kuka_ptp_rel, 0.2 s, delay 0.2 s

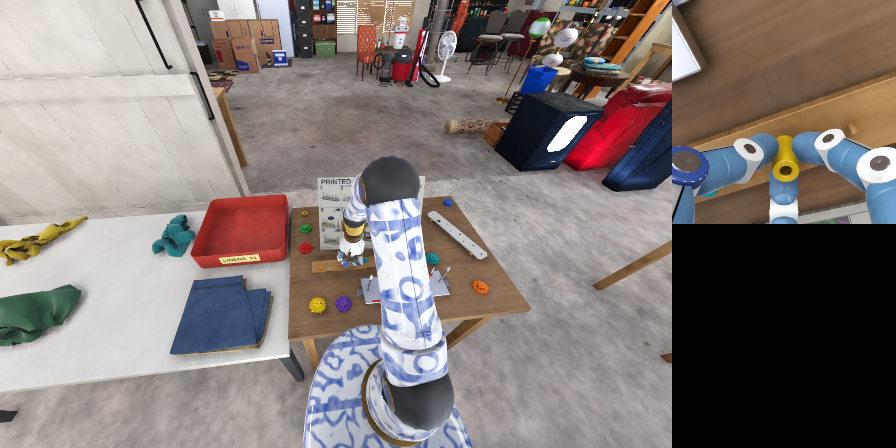R joints -6 39 -3 110 4 30 -38, 496 31 41, 0 0 -100, 78 63 0, 10, tips 0 -13 146, 12 7 147, -11 6 147. Torso joints 595. Base. Camera 19 142 779, 68 -8 -73, -11 -99 0

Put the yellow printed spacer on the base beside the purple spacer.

PTP_REL {A1 0.97, A2 -3.95, A3 0.76, A4 0.44, A5 -1.06, A6 3.41, A7 -2.56}
GRIP(0.0)
